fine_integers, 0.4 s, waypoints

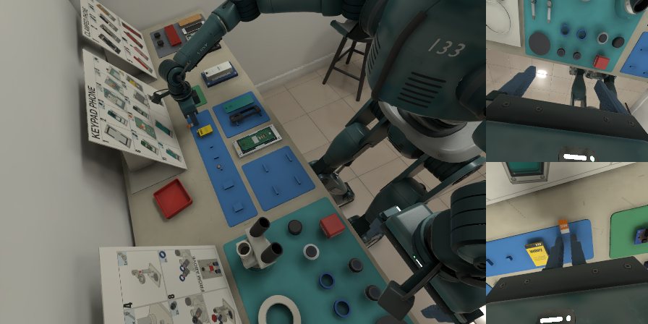R 548 -373 18, 0 0 -100, 1 -100 0, 14. L 330 298 230, 0 0 -100, 0 -100 0, 110. Base. Camera 516 289 665, -8 -54 -84, -92 37 -15
54784,-37278,1772,31385,222,21,1418,33032,29776,22987,31408,15,-1,11000,0,0,0

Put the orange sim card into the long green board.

57539,-37247,2343,31381,252,46,2533,33028,29785,22997,31408,15,5,11000,-19,-5,-1
